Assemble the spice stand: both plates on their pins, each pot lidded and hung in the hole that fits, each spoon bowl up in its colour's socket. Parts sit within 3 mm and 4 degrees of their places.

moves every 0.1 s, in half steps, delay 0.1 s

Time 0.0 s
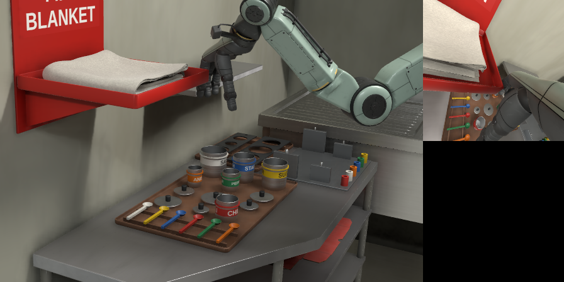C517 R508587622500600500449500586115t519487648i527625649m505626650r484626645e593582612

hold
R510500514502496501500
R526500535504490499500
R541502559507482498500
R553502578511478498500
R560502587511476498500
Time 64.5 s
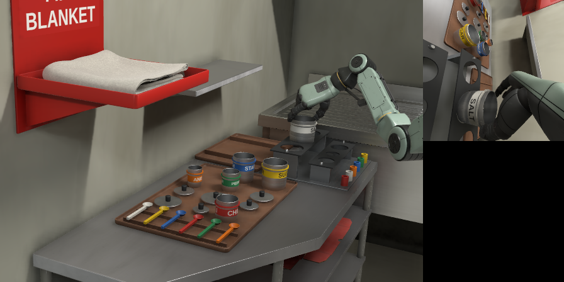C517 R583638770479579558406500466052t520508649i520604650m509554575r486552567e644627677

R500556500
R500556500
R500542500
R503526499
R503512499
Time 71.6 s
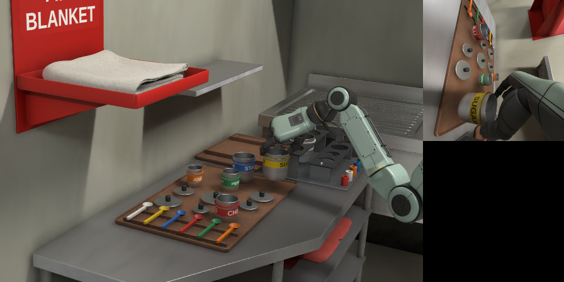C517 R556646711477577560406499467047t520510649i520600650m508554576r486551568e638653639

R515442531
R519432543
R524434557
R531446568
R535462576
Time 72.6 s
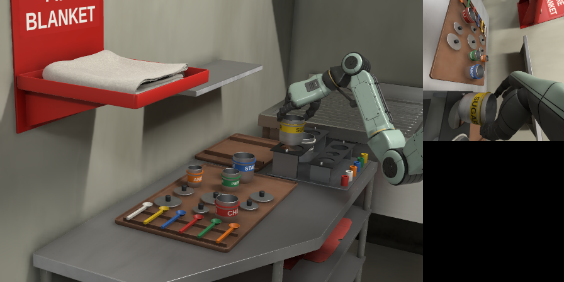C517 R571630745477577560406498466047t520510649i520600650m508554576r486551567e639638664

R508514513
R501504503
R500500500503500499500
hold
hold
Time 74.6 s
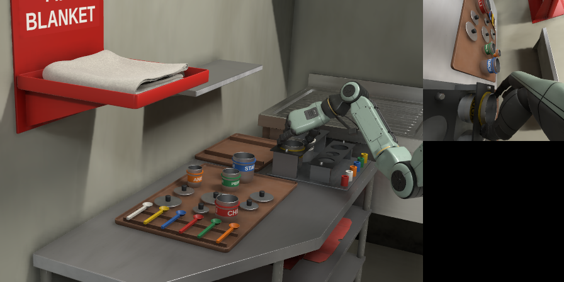C517 R572651746477576560406499466048t519510649i520600650m508554576r486551567e643645657

Rt500499500i500501500
hold
Rt500499500i500501500
Ri500501500
Rt501495500i500505500m500500501r500500501
Rt501495500i500506500m500499506r500498506
Rt501495500i500504500m500500507r500499506
Rt501497500m500500507r500499506
Rm500500507r500499506
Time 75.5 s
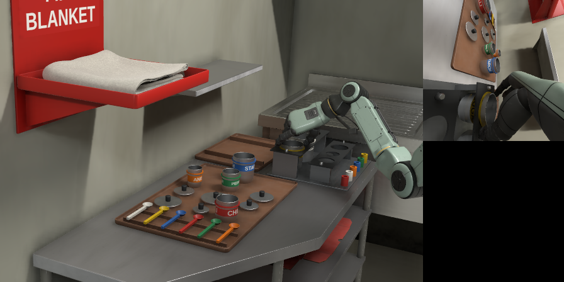C517 R572651746477576560406498466057t519503649i520607650m508553582r486550573e643645657

Rm500499506r500499506
Rt501500500r500499504
hold
Rt501501500m500500501
R500488500t500503500i500499500r500500501
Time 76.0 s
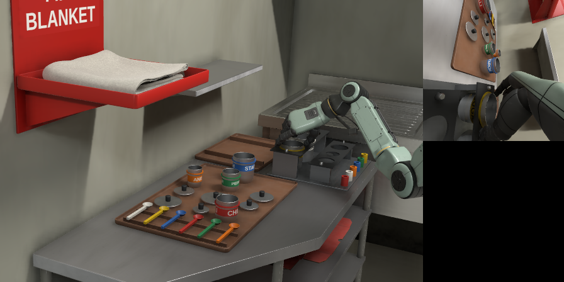C517 R572651746477576560406499466058t519503649i520607650m508552589r486549579e643645657

R498466499t500505500i500495500m500500499r501500500
R481458487t500509501i500491501m500500497r500500497
R452470468t500501500i500501500m500500501r500500501
R427488455m500500501r500500501
R418500450m500500502
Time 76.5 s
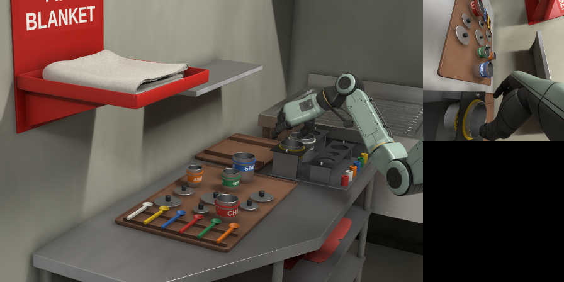C517 R562644740477576560406498466052t520507649i520604650m508552589r487549579e637643656

R417506447
R419508446
R419508448
R419510448
R431514456
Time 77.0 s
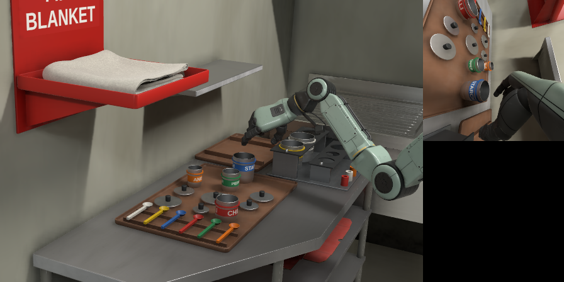C517 R539646726478577560406499467054t520506649i520606650m508552590r487549580e627643649

R452518468
R473514482
R490506492
hold
hold
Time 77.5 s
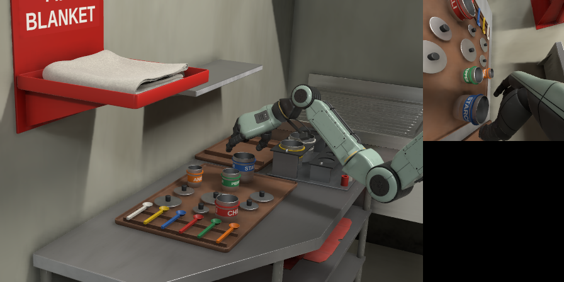C517 R532649721477576560406499466054t520506649i520606650m508552590r487549580e624644646

hold
R501514503
R501528504
R501528503
R502520501
R500512500
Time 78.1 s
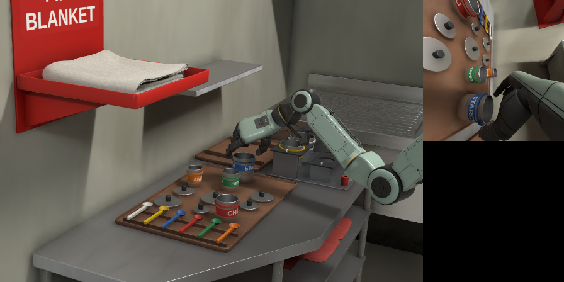C517 R532654722477576560406498466054t520506649i520606650m508552590r487549580e626645645

hold
R501500498
hold
Rt500503500i500498500
Rt500506500i500494500
Rt500509500i500491500
Rt500511500i500489500
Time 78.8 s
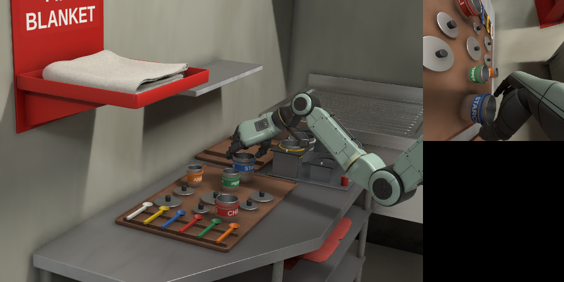C517 R532655721477576560406498466048t520510649i520602650m508552590r487549580e626645645

Rt500501500i500499500
Rt500503500i500497500m500500499r500500499
Rt500507500i501492500m500500496r500500496
Rt500511499i501489499
R500498500m500500496r500500496
R500486500t501513499i501488499m500500496r500500497
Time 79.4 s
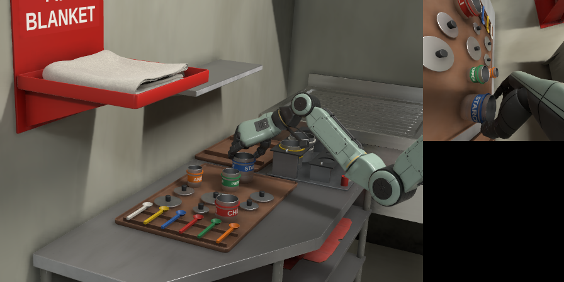C517 R532655722477576560406498466041t520515649i520597650m508552586r487549576e626645645

R500472500m500500496r500500497
R500462500m500500496r500500497
R500462500m500500496r500501497
R500476500
Rt500512499m500500497r500501497
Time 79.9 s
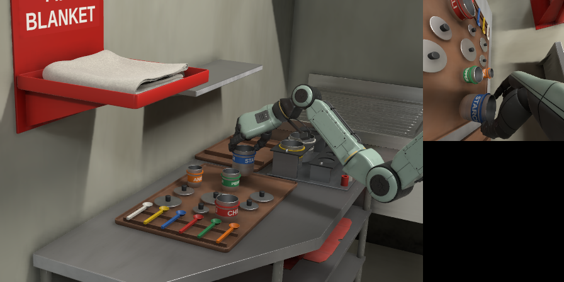C517 R532647722477576560406498466040t520515649i520597650m508553580r487549571e624643647

Rm500501497r500501497
hold
R502496501
R507476509m500501499r499501499
R517454519
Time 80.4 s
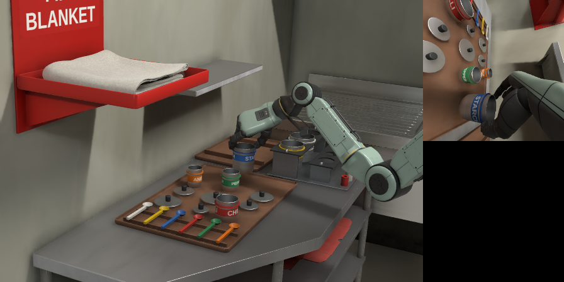C517 R532647722477576560406499466041t520515649i520597650m508554576r487551568e624642648

R529436532
R541428546
R551440560
R561460568
R565478574
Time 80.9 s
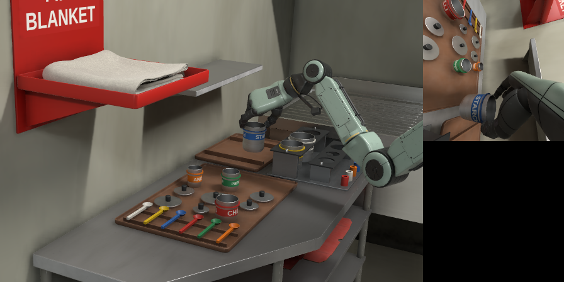C517 R543630734477576560406498466041t520515649i520597650m508554576r486551567e625635660

R566488576
R568492577
R570492578
R568492577
R568492577
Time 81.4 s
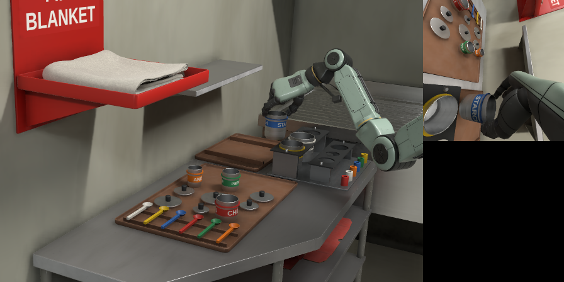C517 R562627756477576560406498466041t520515649i520597650m508554576r486551567e634628673

R568490577
R569490575503500499500
R569492575
R567496575
R565508574
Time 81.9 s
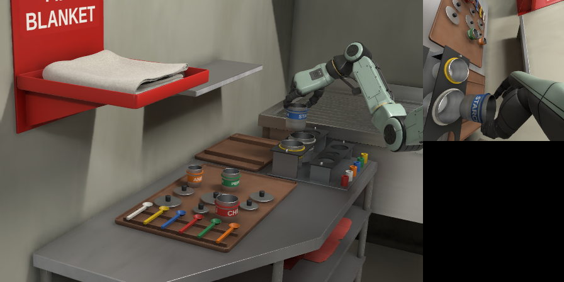C517 R581625777477576561406499466041t520515649i520597650m508554576r486551567e644617685

R563520569502502501500
R546528550
R529528532
R512518515
hold
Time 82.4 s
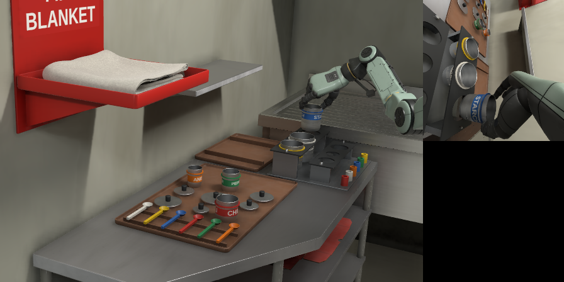C517 R594632792477576561406498466041t520515649i520596650m508554576r486551567e650610690

hold
hold
R502506501
R502514501
R502518501499500502500
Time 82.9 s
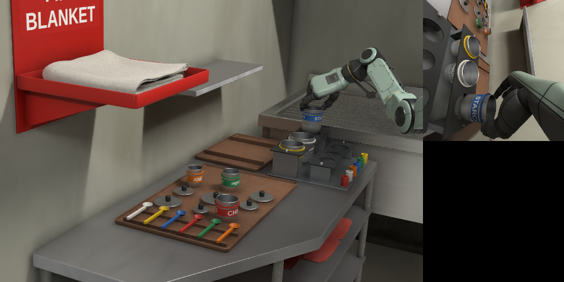C517 R594633792477576561406499467041t520515649i520596650m508554576r486551567e650610690

R501520498
R501534498
R500548500
R500556500
R500554500
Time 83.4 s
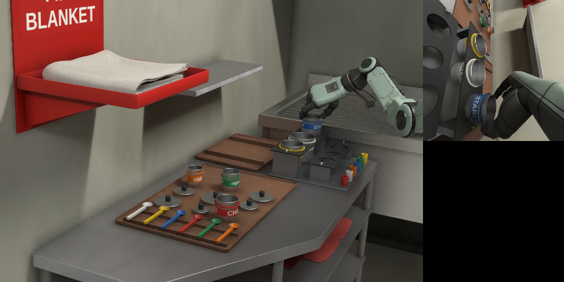C517 R594643792477576561406498466041t520515649i520596650m508554576r486551567e651614688

R501542498
R503526499
R503512499
hold
hold
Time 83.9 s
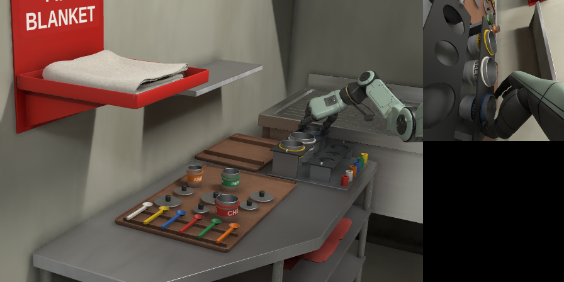C517 R594651792477576561406498466041t519515649i520597650m508554576r486551567e651615687

Rt501509499i501491499
Rt500503500i500497500
Rt500499500i500501500
hold
Rt500499500i500501500
Rt500499500
Rt500497500i500503500
Rt500496500i500505500
Ri500504500m500500501r500500501
Rm500499506r500498506
Rm500500507r501497508
